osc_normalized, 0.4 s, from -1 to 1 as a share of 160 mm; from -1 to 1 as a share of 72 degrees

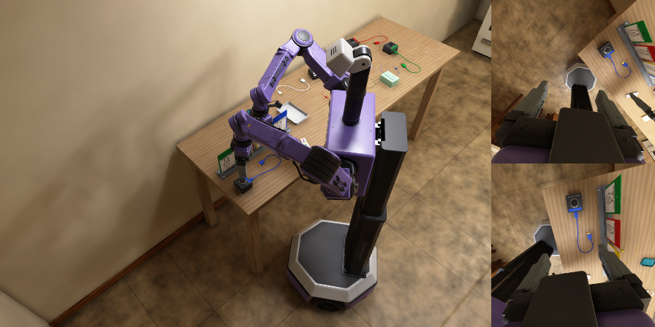R 406 -70 292, 3 10 -99, 79 -61 -4, 94. L 411 181 402, 0 0 -100, 0 -100 0, 94. Base. Camera 150 1069 1523, 18 -61 -77, -98 -20 -7

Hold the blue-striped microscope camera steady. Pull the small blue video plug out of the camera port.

[0.023, -0.025, -0.003, -0.012, -0.011, -0.016, -1.00, 0.000, 0.000, 0.000, 0.000, 0.000, 0.000, -1.00, 0.000, 0.000, 0.000]
